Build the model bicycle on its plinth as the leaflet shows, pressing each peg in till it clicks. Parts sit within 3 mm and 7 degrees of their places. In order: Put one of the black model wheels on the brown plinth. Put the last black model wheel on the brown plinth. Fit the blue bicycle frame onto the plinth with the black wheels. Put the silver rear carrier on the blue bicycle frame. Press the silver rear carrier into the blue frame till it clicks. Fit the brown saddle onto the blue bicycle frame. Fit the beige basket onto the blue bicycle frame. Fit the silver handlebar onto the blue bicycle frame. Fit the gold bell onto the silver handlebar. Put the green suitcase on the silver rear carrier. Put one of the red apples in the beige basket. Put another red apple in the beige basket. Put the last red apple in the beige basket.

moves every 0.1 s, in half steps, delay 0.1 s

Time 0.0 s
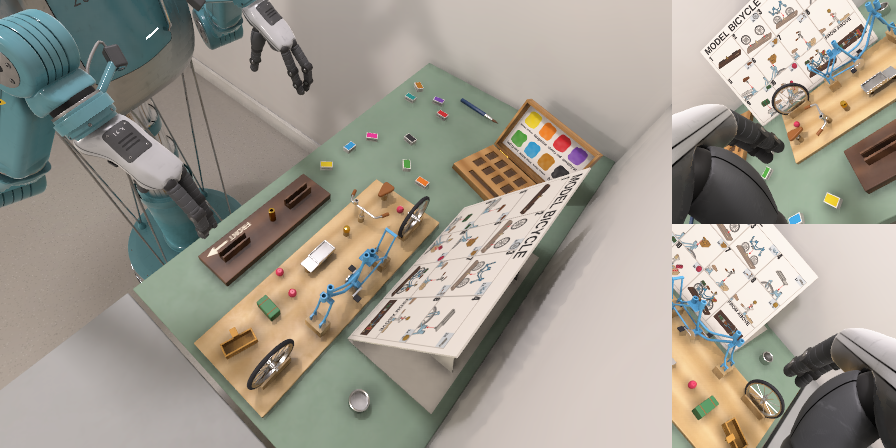C557 R451610332500600500585500447096t515488623i521606624m504606625e382615348 L478624422500600500415500553096t515512623i521394624m504394625e439630477

hold
B505501494
B518503479
B533504462
B543505452
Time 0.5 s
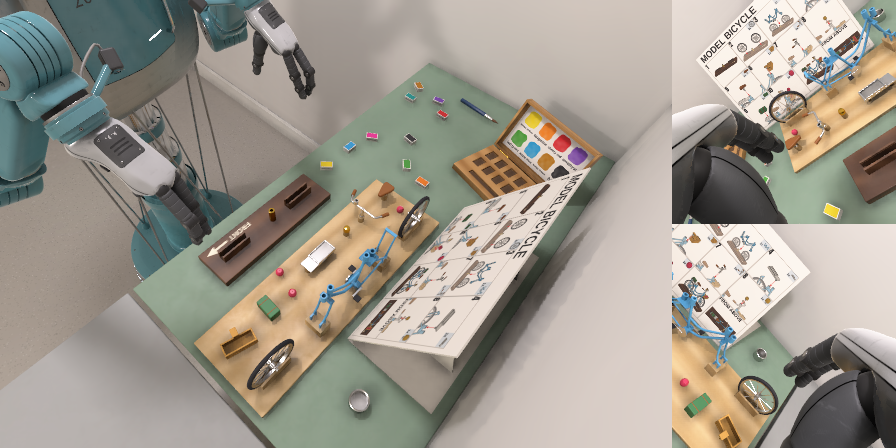C557 R449609328501600500582499443096t515488623i521606624m504606625e382615347 L481623416500600500418500557096t515512623i521394624m504394625e442630474

B544505452
B535504460
B520503477
hold
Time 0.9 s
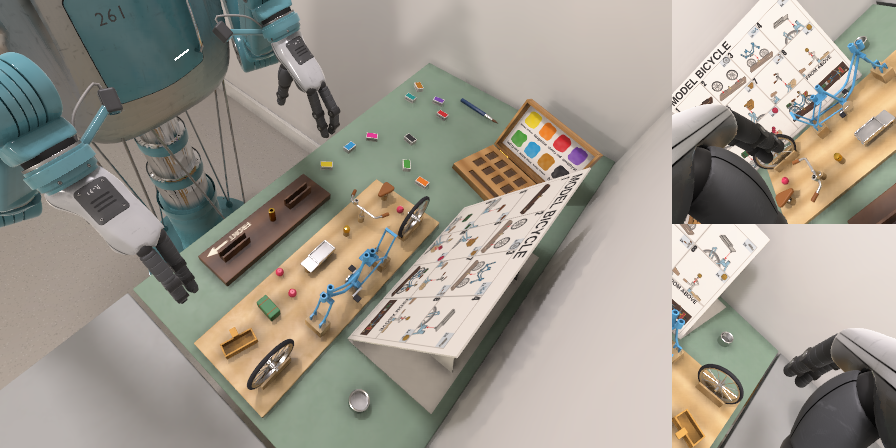C557 R449610310500600500574500433096t515488623i521606624m504606625e384615339 L492624393500600500426499567096t515512623i521394624m504394625e462630457

hold
hold
hold
hold
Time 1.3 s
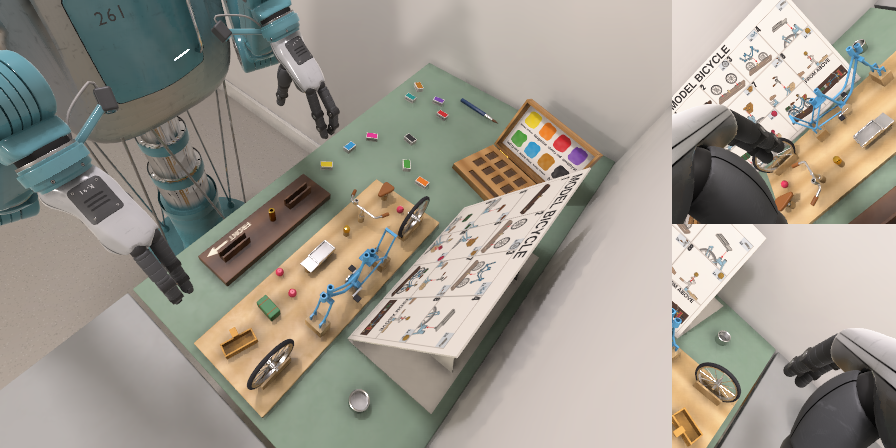C557 R449609311500600500574500433096t515488623i521606624m504606625e384615338 L492624394500600500426500567096t515512623i521394624m504394625e463630455

hold
hold
hold
hold
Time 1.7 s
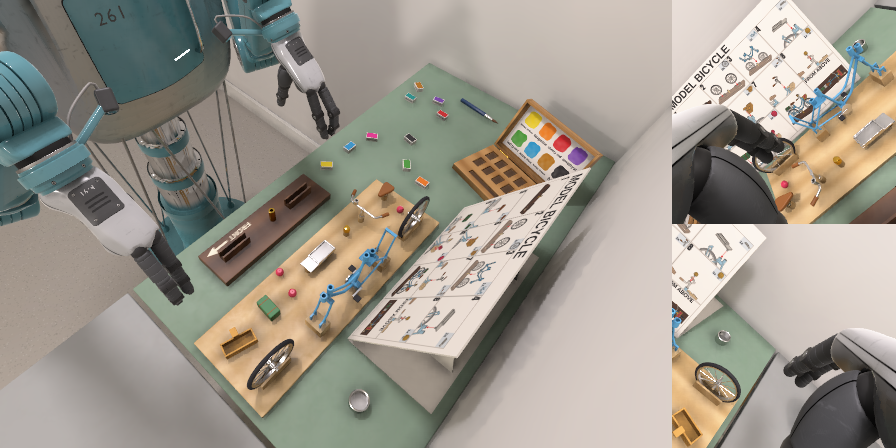C557 R449610311500600500574500433096t515488623i521606624m504606625e384615338 L492624394500600500426500567096t515512623i521394624m504394625e463630455

hold
Li501500500
Li502500500m501500500
Lm502500500
Li502500500
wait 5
Ri501500500
Ri502500500m501500500
Rm502500500
Rm502500500
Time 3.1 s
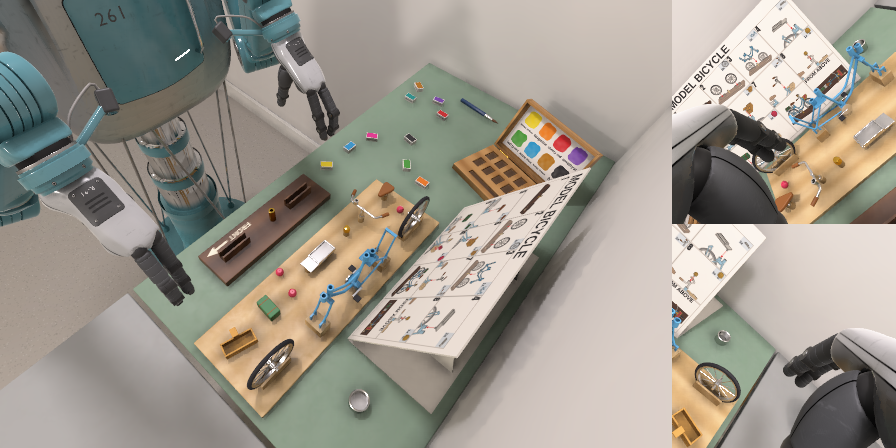C557 R449610311500600500574500433096t515488623i523605624m505606625e384615338 L492624394500600500426500567096t515512623i524395624m506394625e463630455

Ri501500500
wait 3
R513518492t500505501i500492501m500494500 L523510491t500495501i500508501m500506500e528496511
R528538482502500498500t500510501i500486501m500489500 L548520482498500502500t500490501i500514501m500511500e557490523
R545558472503500496500t500512501i500486501m500488500 L573530475496500502500t500488501i500514501m500512500e576484531
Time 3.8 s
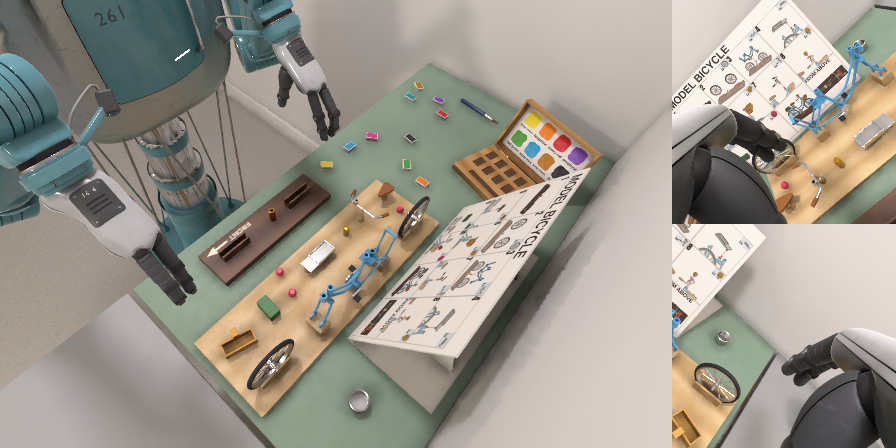C557 R450611310500600500574500433096t515489623i524603625m506605625e384615339 L493624393500600500426500567096t515511623i524397625m506395625e465630456

R552570467505500495500t500513500i500489500m500488500 L589534469495500505500t500487500i500511500m500512500e587476534
R556574465507500493500t500512500i500489500m500488500 L597534466493500505500t500488500i500511500m500512500e576472527
R560576464507500493500t500512500i500489500m500488500 L601534465493500505500t500488500i500511500m500512500e552474510
R560576464505500493500t500513500i500489500m500488500 L598536464493500505500t500487500i500511500m500512500e533478494
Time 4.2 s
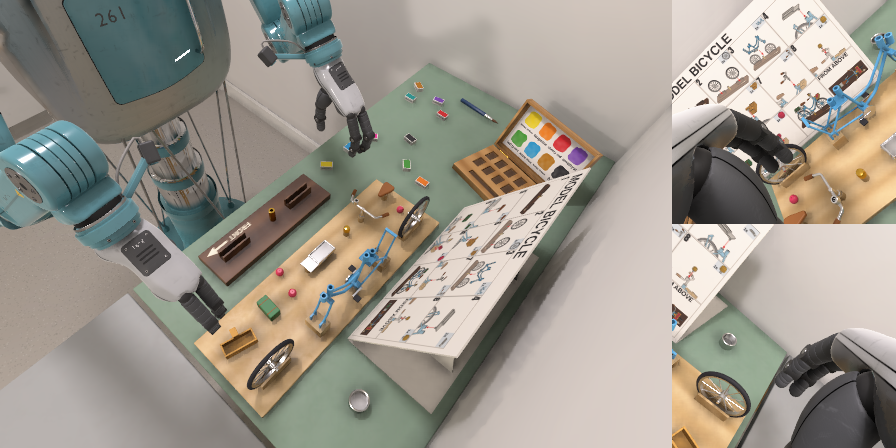C557 R460625304503600504574501433068t515504624i524586626m506590625e386617341 L511631387497600498426499567069t515496624i524414626m506410625e482625462

R558576465505500491500t500512500i500488500m500488500 L598536464491500505500t500488500i500512500m500512500
R554576465505500491500t500510500i500495500m500488500 L599538466491500505500t500490500i500505500m500512500
R552572467503500494500t500509500i500494500m500495500e528486495 L597540466493500505500t500491500i500506500m500505500
R539558477501500496500t500502500m500495500e519482488 L593542466494500503500t500498500m500505500
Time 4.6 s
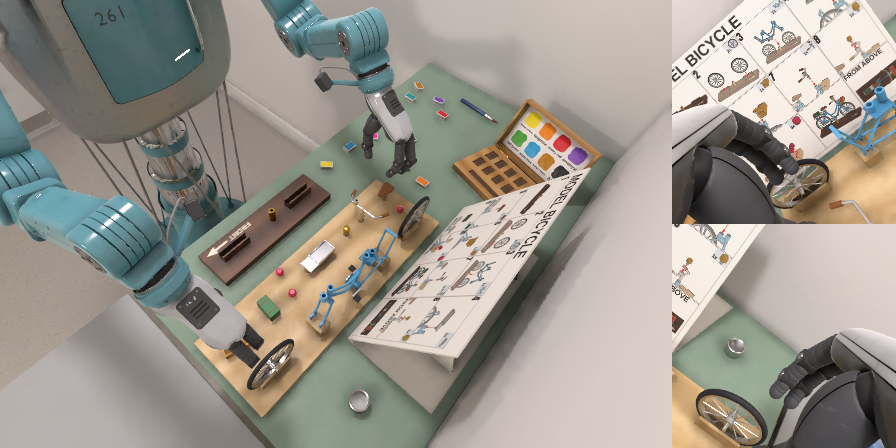C557 R473641296507599509574501433040t515518624i524573626m506575625e392615343 L532639379492599493426499567040t515482624i524427626m506425625e489620459

R526542485t500503500e511486491 L587544467494498501500t500497500
R513522490i500497499 L564542476i500503499
Rt500508499i500495499m500495499 L540536485t500492499i499505499m500505499
Rt500501500i500499500m500499500 L519520492t500499500i500501500m500501500
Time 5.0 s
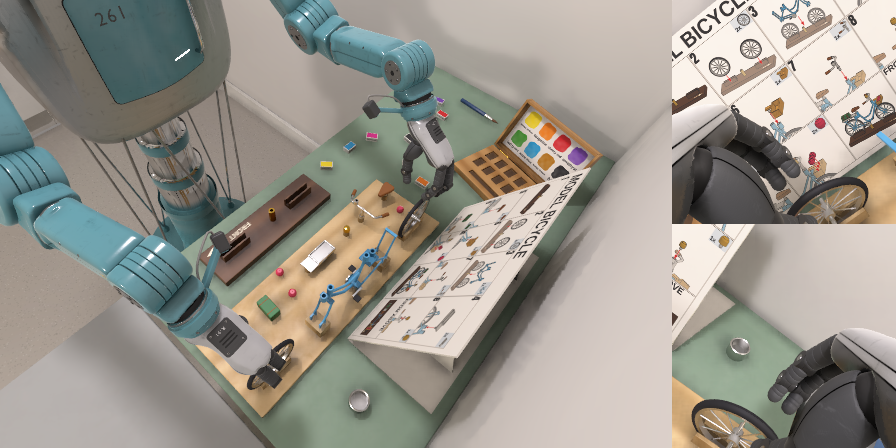C557 R479651293509599510574501433032t515523624i524570626m506570625e395612341 L549648373490599490426499567032t515477624i524430626m506430625e495613452

Ri500501500 Li500499500m500499500
Rm500502500
L498502500
hold
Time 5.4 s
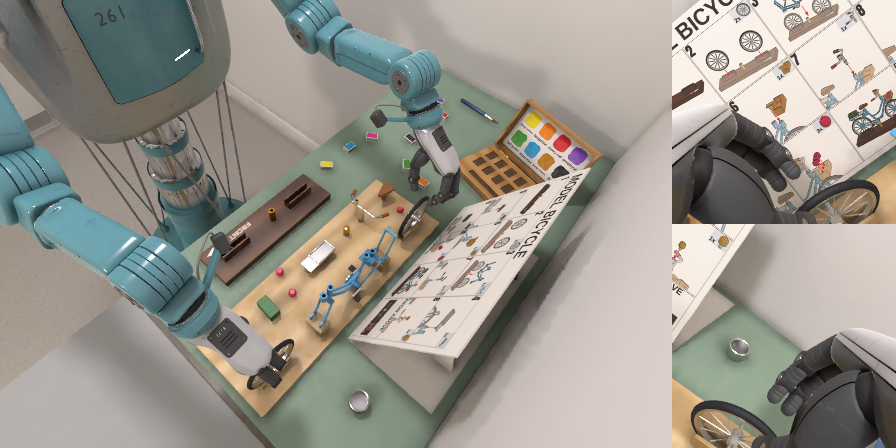C557 R479651293509599510574500433029t515524624i524569625m506569625e395612341 L552650372491599489426500567030t515476624i524431625m506431625e495612451

hold
R502512502t500504500i500498500m500498500 L500512498500502500500t500497500i500502500m500503500
R502522502t500506500i500496500m500496500 L498524498t500495500i500504500m500505500
R504528501m500496500 L498528498t500495500
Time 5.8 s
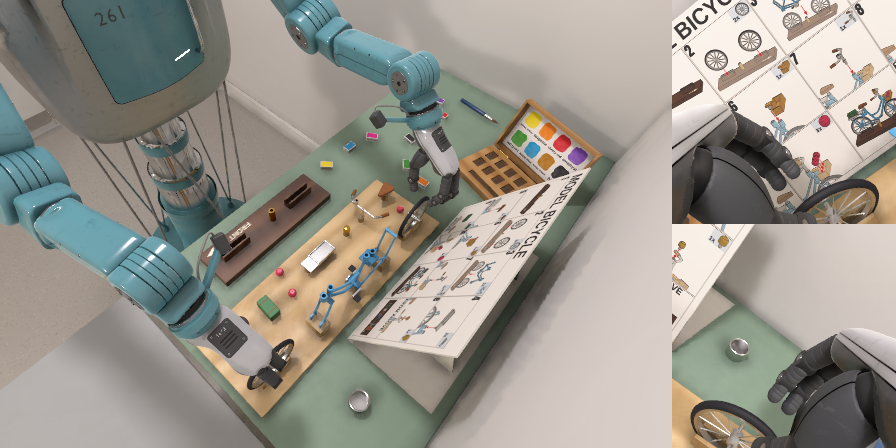C557 R479651293509599510574500433030t515524624i524569625m506569625e395613341 L551652372491599489426500567030t515476624i524431625m506430625e495613451

R504526501t500505500i500496500m500496500e498500498 L498526498t500495500i500504500m500505500e502500504
R502516502t500504500i500496500m500496500 L498516498t500496500i500504500m500505500
Rt500504500i500496500m500496500 L500504500500500500500t500496500i500504500m500505500
Rt500504500i500496500m500496500 L500500500t500496500i500504500m500505500
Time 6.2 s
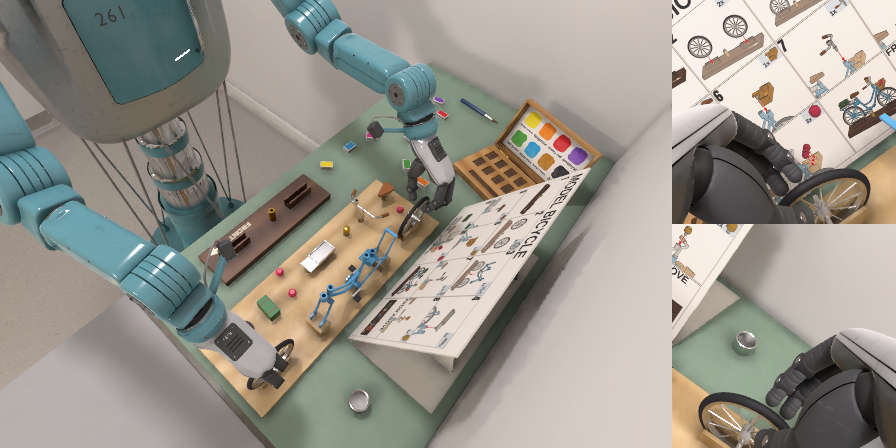C557 R480656293509599510574500433018t515531625i524564625m506564625e395613341 L551657372491599490426500567018t515470624i524436625m506437625e495613451

Rt500505500i500496500m500496500 Lt500496500i500504500m500505500
Rt500505500i500496500m500496500 Lt500496500i500504500m500505500
Rt500505500i500496500m500496500 Lt500495500i500504500m500505500
Rt500505500i500496500m500496500 Lt500495500i500504500m500505500
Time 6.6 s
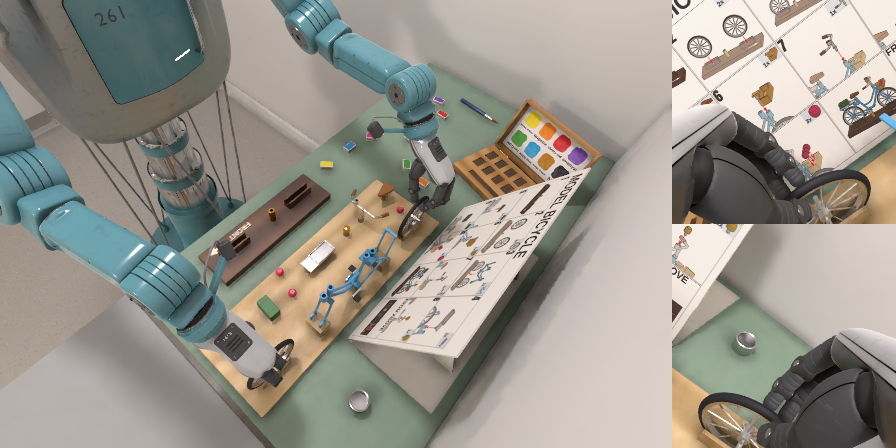C557 R480656293509599510574500433008t515536625i524559625m506559625e395613341 L551657372491599490426500568008t516465624i524441625m506443626e495613451

Rt500501500i500499500m501500500 Lt500500499i500504500m500500499
Rt500506498i499498499m500498499 Lt500501499i500505500
Rt501511496i499496498m500496498 Lt500494498i500501499m500504498
Rt501514495i499494498m499494497 Lt501488497i499502499m500506498
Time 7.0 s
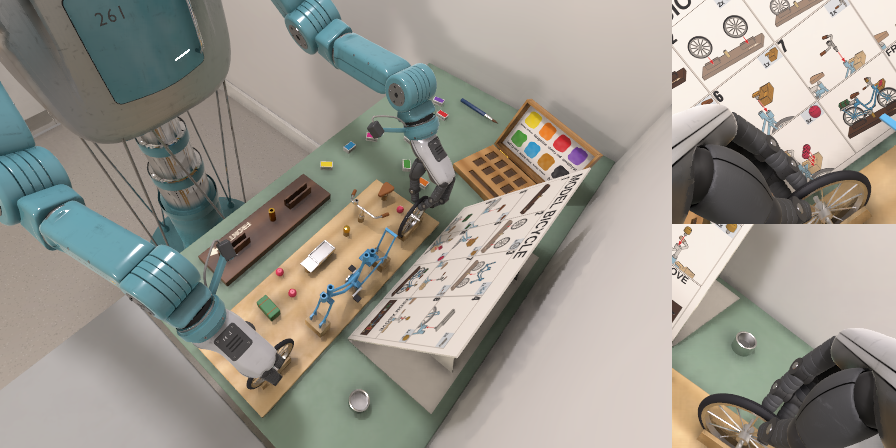C557 R480656293509599510574500433005t515537625i524558625m507558625e395613341 L551657372491599490426500568006t515465625i524445626m506444625e495613451

Rt501512495 Lt501483495i498503498m500508498
Rt501512496i499493498m500493497 Lt501484495i498505498m500508497
R500488500 L500488500
R500468498 L500470500i499506498
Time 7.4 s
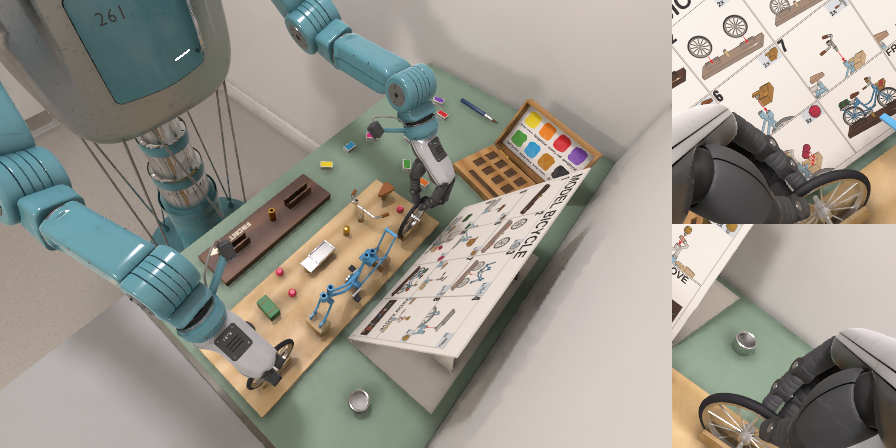C557 R480656293509599510574500433003t515539624i524557625m506557625e395613341 L551657372491599490426500568003t515463624i523444625m507445626e495613451

R500452500 L498454500
R499448504 L494448501m498509496
R491452521 L479450507500500502500
R480458549 L452458516
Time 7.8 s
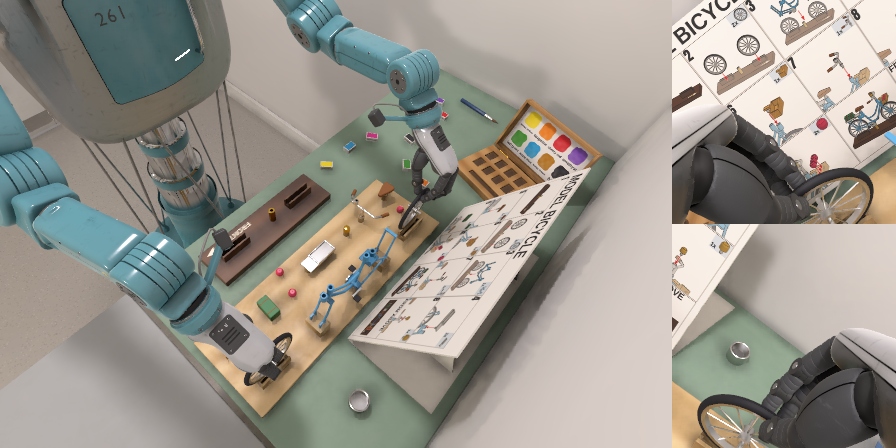C557 R480648293509599510574500433003t515539624i524557625m507557625e395612340 L550648372491599489426500568003t516462624i523444625m507445626e496612452

R469470574 L424470523
R465478589 L409478527
R463486595 L403486528502500502500
R461492595 L403492528
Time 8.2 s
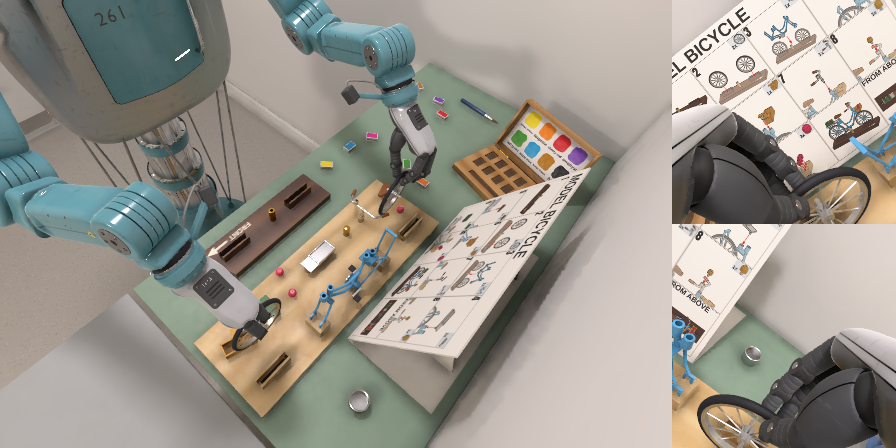C557 R474641307510599510574499433003t515539624i524557625m507557625e388618344 L536641376491599489426500567003t516462624i523444625m506445626e491618458

R461498595 L403496528
R462502597 L401500528502502504500
R464504597 L401504528t500487496
R463508595 L401508528
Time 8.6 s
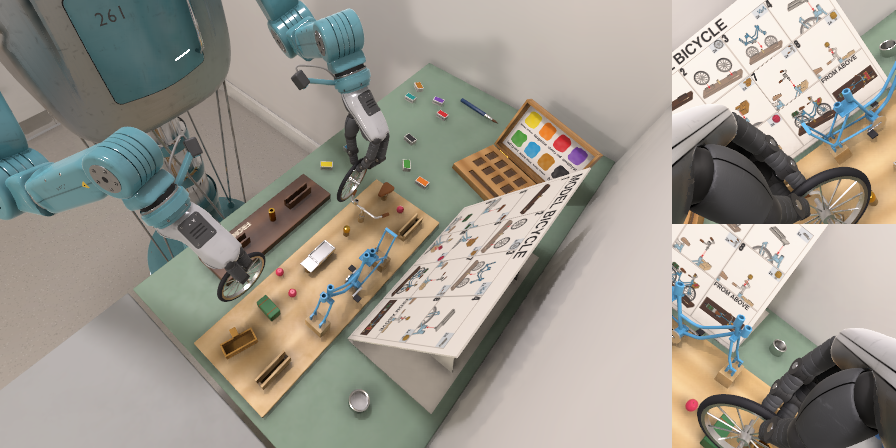C557 R466640327510599510574499433003t515539624i524557625m507557625e379626353 L516640382490599490426499568003t516462624i523444625m506445626e483625465

R463516593 L402516526
R465522589 L408522525
R473526572t502513495 L428526521500500502500
R484530546 L453530514
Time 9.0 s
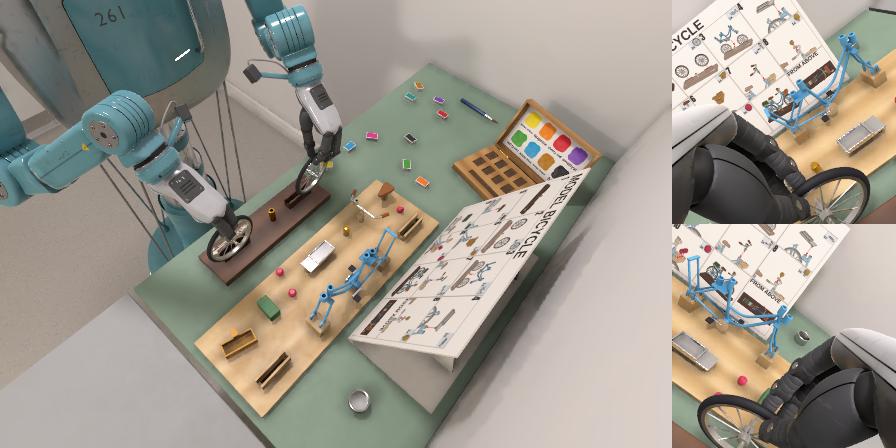C557 R458642347510599510574499433003t515539624i524557625m507557625e371631363 L495643388489599491426498568003t516463625i523444625m506446626e472630472

R493526523 L476526505
R497514506 L492514501
hold
R500500500
